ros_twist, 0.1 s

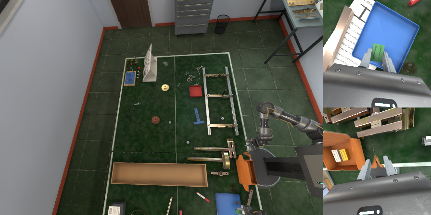R 421 -186 122, 21 23 -95, 3 -97 -23, 36. L 585 348 81, 44 8 -89, 19 -98 0, 31. Base. Camera 1119 -72 1584, 9 -37 -93, -99 0 -10

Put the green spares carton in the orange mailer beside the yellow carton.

right_twist: {linear: {x: 0.000, y: 0.000, z: 0.000}, angular: {x: 0.00, y: 0.00, z: 0.00}}
right_gripper: {position: 0.036}
left_twist: {linear: {x: -0.211, y: 0.096, z: 0.045}, angular: {x: -0.01, y: -0.07, z: -0.31}}
left_gripper: {position: 0.029}
cmd_vel: {linear: {x: 0.000, y: 0.000}, angular: {z: 0.00}}
